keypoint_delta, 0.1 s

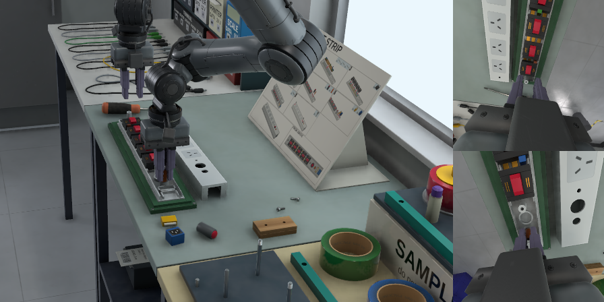R -97 738 1370, 0 100 0, 94 0 34, 10. L -198 666 1649, 0 100 0, -94 0 -33, 25. Base. Camera 786, 2 44 90, 100 -5 0

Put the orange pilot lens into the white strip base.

R500501500488500496512500504 L500500500500500500500500500 B500500500
